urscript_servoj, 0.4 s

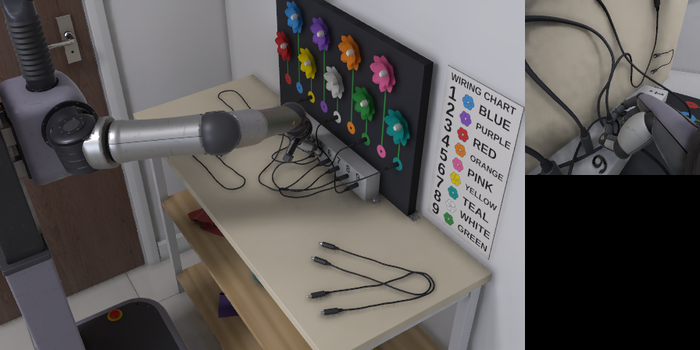R joints 99 37 56 75 -73 -29 -78, 644 -154 30, 62 -29 -73, -1 93 -38, 2, tips 15 28 90, 16 48 93, 6 38 52, -8 36 47. Torso joints 724. Base. Camera -91 -1270 1013, 36 70 -62, 87 -49 -6
servoj([1.7306, 0.6496, 0.9800, 1.3152, -1.2752, -0.5104, -1.3698])
rq_move(250)
set_thumb([0.015, 0.028, 0.090])
set_index([0.016, 0.048, 0.093])
set_middle([0.006, 0.038, 0.052])
set_ring([-0.008, 0.036, 0.047])
set_torso([0.724])
set_base([0.000, 0.000, 0.0000])

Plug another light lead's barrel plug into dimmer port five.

servoj([1.7344, 0.6517, 0.9749, 1.3193, -1.2829, -0.4978, -1.3617])
rq_move(255)
set_thumb([0.017, 0.049, 0.079])
set_index([0.020, 0.028, 0.077])
set_base([0.000, 0.000, 0.0001])
